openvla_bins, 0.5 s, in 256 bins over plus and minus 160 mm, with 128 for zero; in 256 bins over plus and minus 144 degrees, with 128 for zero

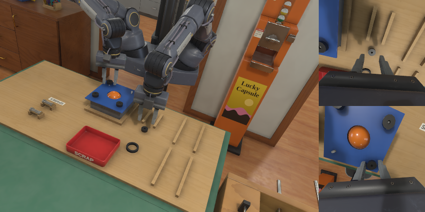R -205 -104 992, -18 79 59, -98 -11 -15, 33. L -46 46 873, -19 79 59, 96 27 -5, 40. Base. Camera 634, 18 -79 -59

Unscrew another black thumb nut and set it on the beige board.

128 128 128 126 136 134 0 128 128 128 128 128 128 92 128 128 128
